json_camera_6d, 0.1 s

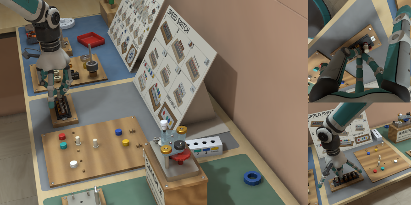R -312 -40 1654, 6 87 50, 96 -19 21, 9, tips 0 -11 146, 107 -34 134, 7 10 147, -8 11 146, -102 -33 138. Camera 1642, -6 -86 -50
{"arm": {"position": [-0.312, -0.040, 1.654], "rotation": [-0.277, -0.464, 0.842, 0.959, -0.191, 0.210], "gripper": 0.009, "thumb": [0.000, -0.011, 0.146], "index": [0.107, -0.034, 0.134], "middle": [0.007, 0.010, 0.147], "ring": [-0.008, 0.011, 0.146], "little": [-0.102, -0.033, 0.138]}}

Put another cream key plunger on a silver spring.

{"arm": {"position": [-0.312, -0.039, 1.655], "rotation": [-0.277, -0.464, 0.842, 0.959, -0.191, 0.210], "gripper": 0.000, "thumb": [0.000, -0.009, 0.145], "index": [0.107, -0.034, 0.135], "middle": [0.005, 0.007, 0.145], "ring": [-0.007, 0.009, 0.145], "little": [-0.102, -0.033, 0.139]}}
